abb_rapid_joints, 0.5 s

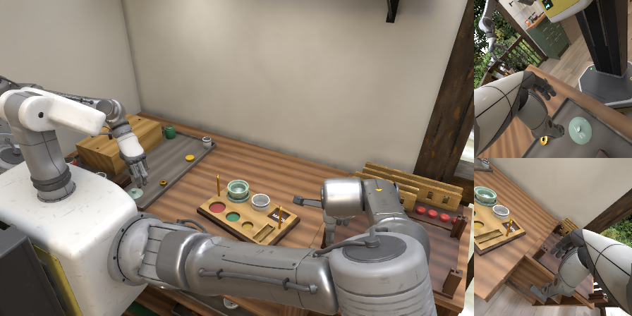R joints 42 122 -56 122 -82 31 -163, 447 -441 176, 0 0 -100, 100 9 0, 70, tips 12 8 134, 25 94 136, 6 94 135, -11 94 131. L joints 74 83 -76 129 127 -55 -65, 448 231 100, 3 -4 -100, 37 93 -3, 67, tips 12 -10 134, 26 -92 135, 7 -93 135, -11 -44 71. Torso joints 643. Base. Camera -247 -572 866, 71 41 -57, 49 -87 -2
T_ROB_R: MoveAbsJ [41.7,121.5,-56.1,122.1,-81.8,31.2,-162.6], vmax, fine, tool0;
T_ROB_R: g_MoveTo 69.7;
T_ROB_R: Set_thumb [11.6,7.9,133.9];
T_ROB_R: Set_index [24.7,94.1,135.7];
T_ROB_R: Set_middle [6.4,93.5,135.3];
T_ROB_R: Set_ring [-11.3,94.2,131.3];
T_ROB_L: MoveAbsJ [73.6,83.4,-75.8,129.1,126.6,-55.2,-65.5], vmax, fine, tool0;
T_ROB_L: g_MoveTo 66.6;
T_ROB_L: Set_thumb [11.9,-9.6,133.8];
T_ROB_L: Set_index [26.1,-92.2,135.2];
T_ROB_L: Set_middle [6.9,-92.5,135.4];
T_ROB_L: Set_ring [-10.6,-43.6,71.2];
Set_torso [643.1];
Set_base [0.0,0.0,0.0];

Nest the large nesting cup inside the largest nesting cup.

T_ROB_R: MoveAbsJ [41.7,121.5,-56.0,122.1,-81.9,31.4,-162.5], vmax, fine, tool0;
T_ROB_R: g_MoveTo 69.8;
T_ROB_R: Set_thumb [11.4,7.4,133.8];
T_ROB_R: Set_middle [6.5,93.4,135.3];
T_ROB_R: Set_ring [-11.3,94.4,131.3];
T_ROB_L: MoveAbsJ [70.0,93.6,-76.0,118.9,136.0,-69.0,-86.9], vmax, fine, tool0;
T_ROB_L: g_MoveTo 66.5;
T_ROB_L: Set_thumb [12.0,-10.3,133.9];
T_ROB_L: Set_index [26.1,-92.6,135.2];
T_ROB_L: Set_middle [6.9,-91.8,135.5];
T_ROB_L: Set_ring [-10.6,-43.6,71.3];
Set_base [-0.2,0.1,0.0];
